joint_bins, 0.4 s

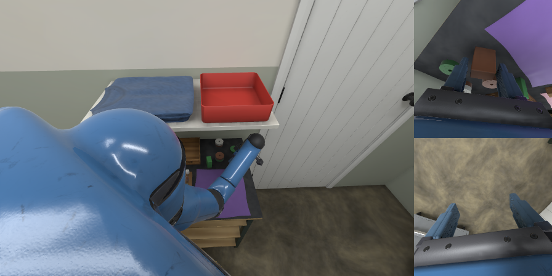R joints 22 19 84 0 -103 -22, 516 -396 -7, 0 0 -100, 0 100 0, 94. L joints 12 21 87 -23 -103 75, 545 402 45, -2 39 -92, -100 -5 0, 53. Torso joints 589. Head 52 46. Camera 81 63 776, 43 55 -72, 78 -62 0

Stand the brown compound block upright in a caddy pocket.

128 128 128 128 128 128 255 128 128 128 128 129 126 105 128 128 128
